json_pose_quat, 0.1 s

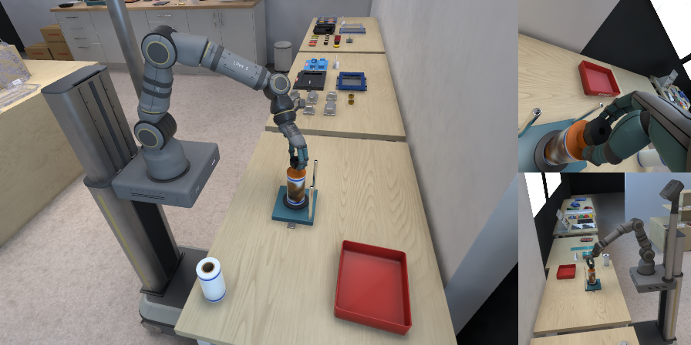R 505 -10 189, 0 0 -100, 58 -81 0, 45, tips 13 11 105, 18 68 106, 3 68 106. Base. Camera 591 -702 708, -22 75 -63, 97 23 -6
{"arm": {"position": [0.505, -0.010, 0.189], "rotation": [0.002, -0.952, -0.305, 0.001], "gripper": 0.045, "thumb": [0.013, 0.011, 0.105], "index": [0.018, 0.068, 0.106], "middle": [0.003, 0.068, 0.106]}, "base": [0.000, 0.000, 0.000]}

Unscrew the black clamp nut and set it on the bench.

{"arm": {"position": [0.506, -0.012, 0.189], "rotation": [0.000, -1.000, -0.026, -0.001], "thumb": [0.013, 0.010, 0.105], "index": [0.018, 0.069, 0.106]}}
